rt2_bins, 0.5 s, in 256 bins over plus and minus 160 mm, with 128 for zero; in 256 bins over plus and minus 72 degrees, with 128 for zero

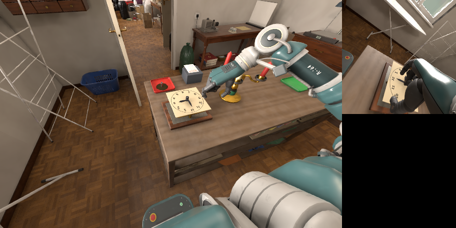R 397 -316 1043, 6 3 -100, 22 98 4, 39, tips 15 9 115, 15 84 116, 6 43 74, -10 40 66, -21 39 59. Base. Head -20 50. Camera 124 -32 1356, 60 -22 -77, -34 -94 0

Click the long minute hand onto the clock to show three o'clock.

0 116 122 134 127 128 128 151 128 128 128 128 128 128 128 128 128 128 128 128 128 128 128 128 128 128 128 128
